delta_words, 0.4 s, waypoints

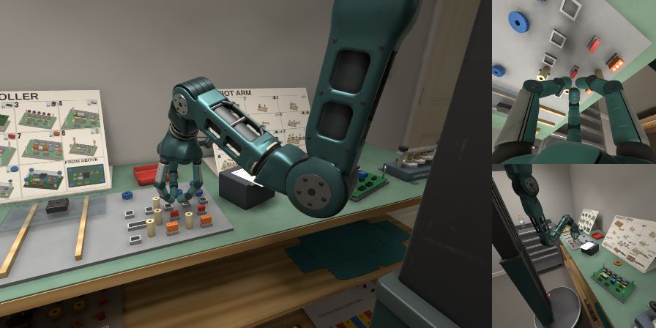R -153 297 549, -14 99 -7, 43 0 -90, 8, tips 0 -14 150, 10 6 149, -10 6 149. Base. Camera 365, 1 36 93, 100 -3 0

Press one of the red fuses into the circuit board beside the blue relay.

R down 4 tipaway 0 open 11t500495502i506503504m494503504 B500500500
